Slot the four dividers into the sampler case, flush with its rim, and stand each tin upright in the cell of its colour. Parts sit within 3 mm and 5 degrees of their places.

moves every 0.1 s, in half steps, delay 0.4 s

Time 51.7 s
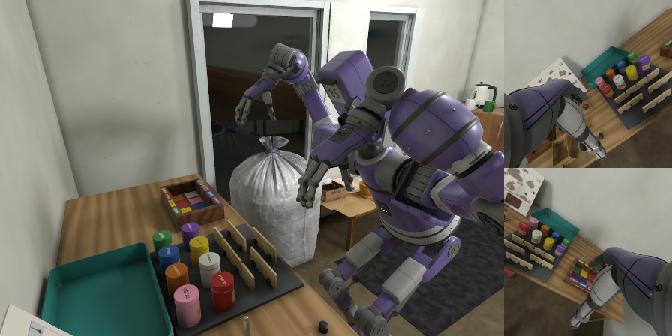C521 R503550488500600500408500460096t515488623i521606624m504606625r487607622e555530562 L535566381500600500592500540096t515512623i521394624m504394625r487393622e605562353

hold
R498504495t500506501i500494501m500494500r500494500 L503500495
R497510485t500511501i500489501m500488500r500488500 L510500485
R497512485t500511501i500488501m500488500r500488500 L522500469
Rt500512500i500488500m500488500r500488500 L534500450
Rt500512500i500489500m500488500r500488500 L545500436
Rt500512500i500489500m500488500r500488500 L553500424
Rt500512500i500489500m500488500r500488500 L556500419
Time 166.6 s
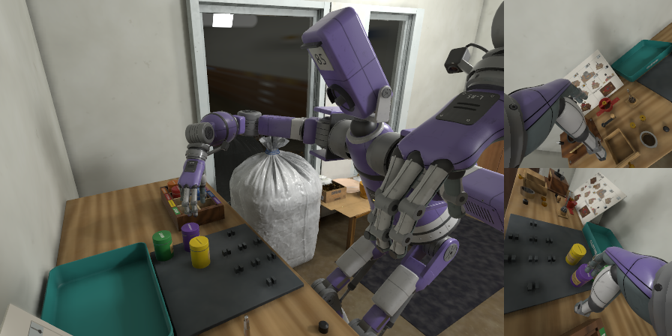C521 R456604440500600500478500402064t515507625i524586625m506586625r490540566e495561530 L542544317500600500593500536096t515512623i521394624m504394625r487393622e603558328

R511500422497496501500
R508510452
R503514479500498500500
R500512496
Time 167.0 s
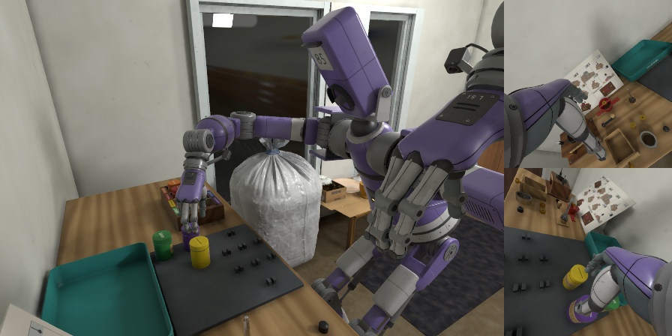C521 R459604418500600501482501402064t515507625i524586625m506586625r490540566e489559513 L542544317500600500593500536096t515512623i521394624m504394625r487393622e603558328

hold
hold
hold
R499506502
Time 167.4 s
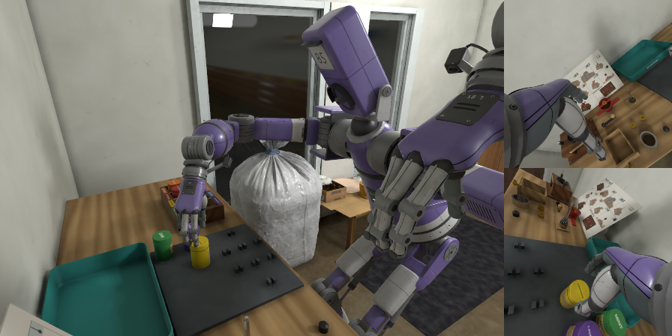C521 R460606409500600500483500401064t515507625i524586625m506586625r490540566e488560503 L542544317500600500593500536096t515512623i521394624m504394625r487393622e603558328

R499516502
R500528500
R500536500499502502500t500502500i500497500m500497500
R502532501t500504500i500495500m500495500
R502520501t500504500m500495500
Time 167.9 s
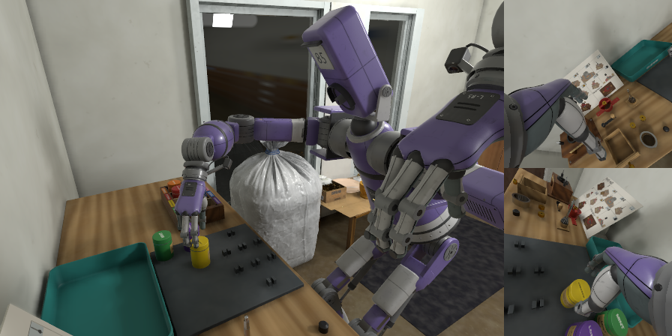C521 R460608409500600500483500401064t515507625i524586625m506586625r490540566e488561503 L542544317500600500593500536096t515512623i521394624m504394625r487393622e603558328

R500510500t500504500i500495500m500495500
Rt500504500i500495500m500495500
Rt500504500i500495500m500495500
Rt500504500i500495500m500495500
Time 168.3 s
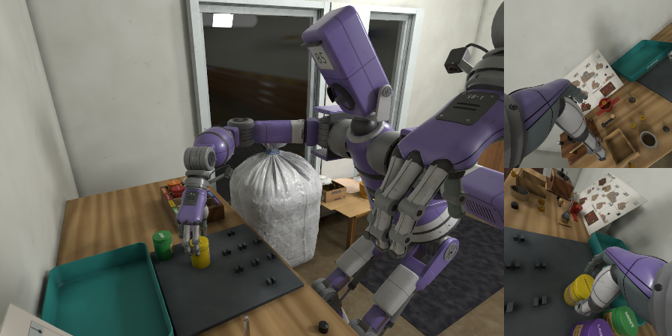C521 R460614409499600500482500402057t515510625i524582625m506582626r490540566e488564503 L542544317500600500593500536096t515512623i521394624m504394625r487393622e603558328

Rt500504500i500495500m500495500
Rt500504500i500495500m500495500
Rt500503500i499499500m500499500
Rt501510498i499497499m500497498r500500499
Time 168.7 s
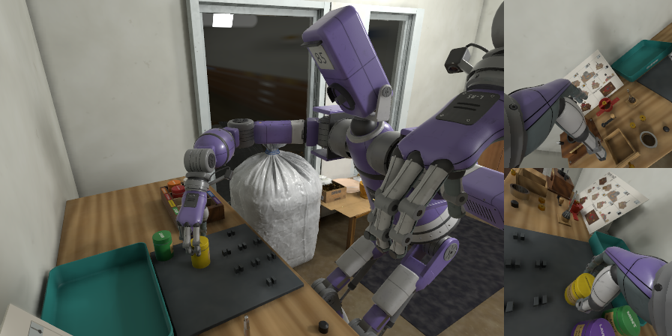C521 R460615410499600500483500402048t515514625i524577625m506577626r490540566e488564503 L542544317500600500593500536096t515512623i521394624m504394625r487393622e603558328

R500498500t501517497i499494498m500494497r500500497
R500488500t501518497i499491498m500492497
R500472500t501517497i499490498m500490498r500500497
R500448500i499490499r500500497
R498426503m500491498e503462504
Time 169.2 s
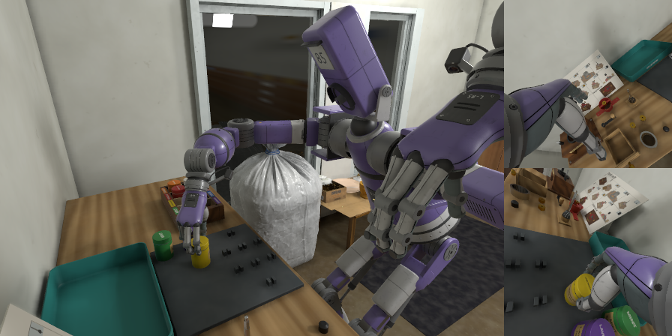C521 R460615410499600500483500402044t515516624i524575625m506575625r490540565e488564503 L542544317500600500593500536096t515512623i521394624m504394625r487393622e603558328

R494418519r500500497e503460511
R486424542e508466532
R476452569501504498500t500518497r500501497e509482546
R466478591501506498500e515498568
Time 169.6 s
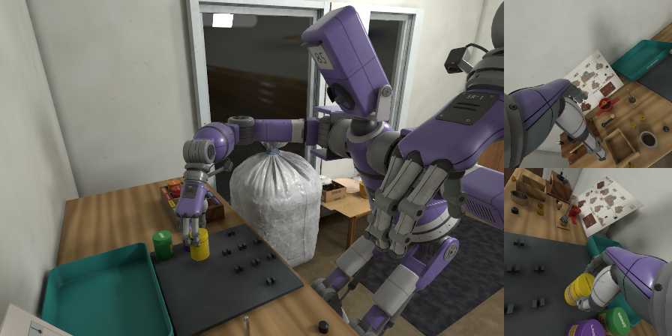C521 R460607410499600500483500402043t515516624i524574625m506574625r490540561e488562503 L542544317500600500593500536096t515512623i521394624m504394625r487393622e603558328

R463496600500506500500e516506570
R463500600500504500500t501518497r500501499e520510568
R464500599500504500500e521510562
R464500599500506500500e520508555
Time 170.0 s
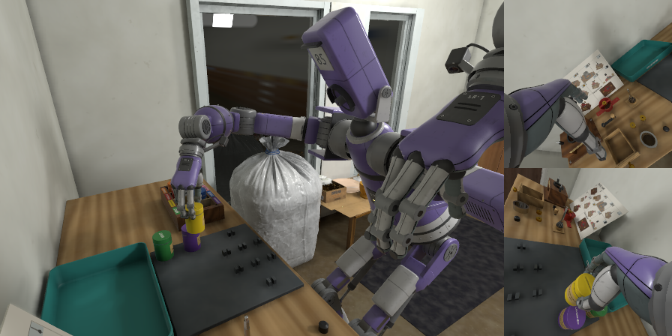C521 R456594421500600500481500402043t515516624i524574626m506574625r490541558e489555509 L542544317500600501593500536096t515512623i521394624m504394625r487393622e603558328

R463502600501506498500r500501499e524508552
R464500601501506498500e524508548
R465500597e522508539
R464500599502504501500e518508533
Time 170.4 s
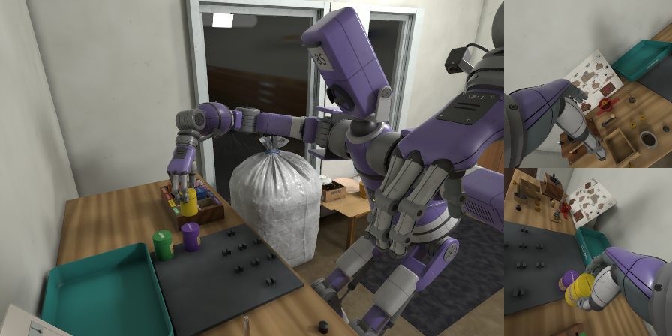C521 R448593443499600499477499403043t515516624i524574626m506574625r490542557e493557524 L542544317500600501593500536096t515512623i521394624m504394625r487393622e603558328

R467500589502506501500e517502528
R473500579
R482504554500502500500
R489510528
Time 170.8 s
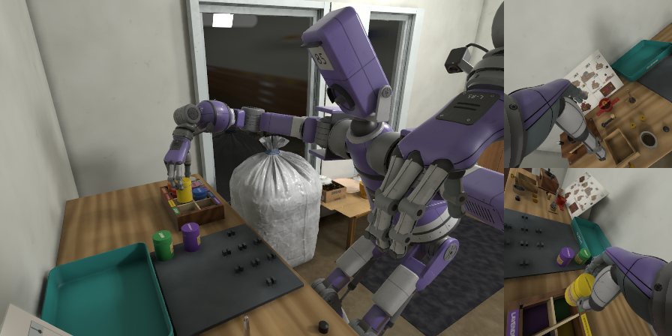C521 R440593465500600500474499404043t515516624i524574626m506574625r490543556e498559535 L542544317500600500593500536096t515512623i521394624m504394625r487393622e603558328

hold
R499502502
hold
hold
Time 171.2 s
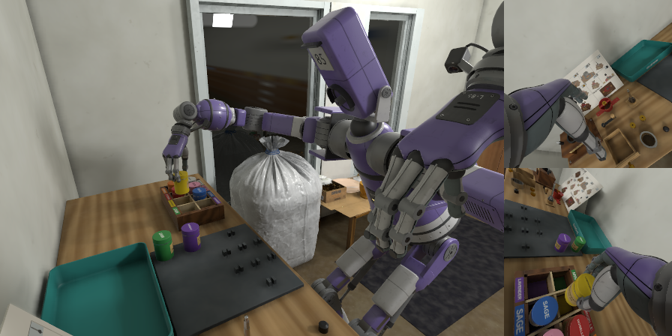C521 R435594479499600499471499404043t515516624i524574626m506574625r490543556e501560540 L542544317500600500593500536096t515512623i521394624m504394625r487393622e603558328

R500508500499502497500
R500518500
R500534500499502497500
R502550501
R500558500
R500556500
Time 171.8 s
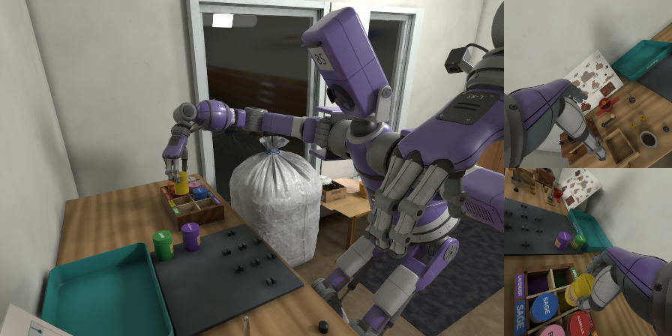C521 R434596480501600499470500405043t515516624i524574626m506574625r490543556e501561540 L542544317500600500593500536096t515512623i521394624m504394625r487393622e603558328

R500546500
R500534500
R500524500e502502501
R500516500
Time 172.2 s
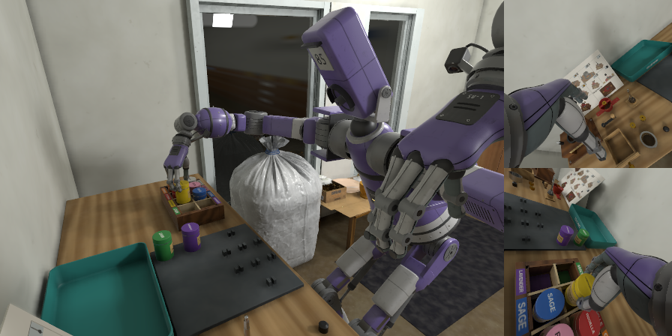C521 R434605480501600499470500405043t515516624i524574626m506574625r490543556e501564541 L542544317500600500593500536096t515512623i521394624m504394625r487393622e603558328

hold
Rt502518497
R500500500
hold
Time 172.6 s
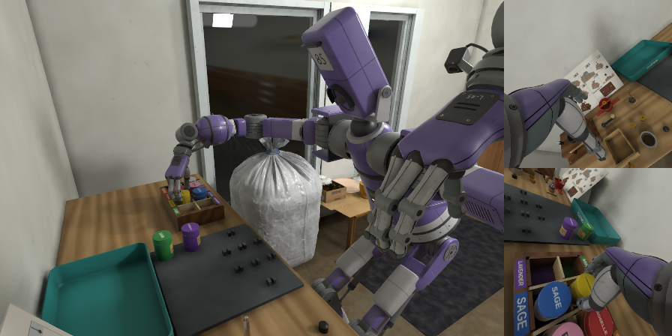C521 R434613480501600499470500405043t515516624i524574626m506574625r490543556e502567541 L542544317500600500593500536096t515512623i521394624m504394625r487393622e603558328

Rt502513498i499493498m500494498
Rt500505500i500498500m500498500
Rt499500500i500501500m500501500
Rt499499500i500501500m500501500
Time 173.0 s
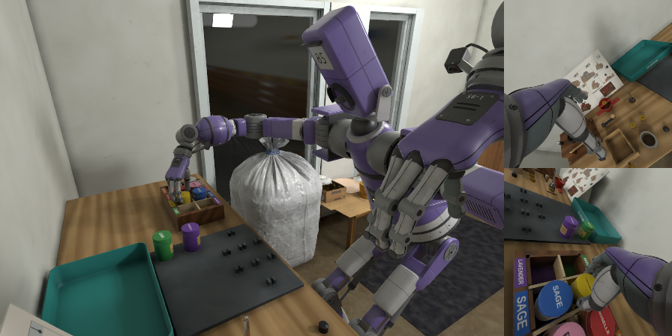C521 R434614480501600499470500405043t515516624i524574626m506574625r490543556e502567541 L542544317500600500593500536096t515512623i521394624m504394625r487393622e603558328

Rt500498500i500502500m500502500
Rt500498500i500502500m500502500
Rt500496500i500506500m500506500r500499502
Rt500498500r500499505
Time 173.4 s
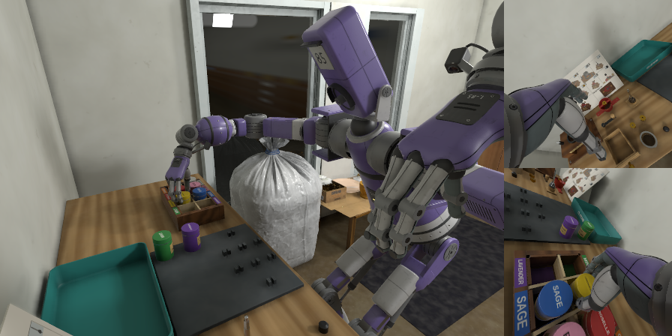C521 R434614480501600499470500405045t515515624i524575626m506575626r490543556e502567541 L542544317500600500593500536096t515512623i521394624m504394625r487393622e603558328

Rt500499500r500498506
Rt500501500r500498506
R500498500t500499500i500502500m500503500r500499505
R500490500t500495500i499505500m500505500
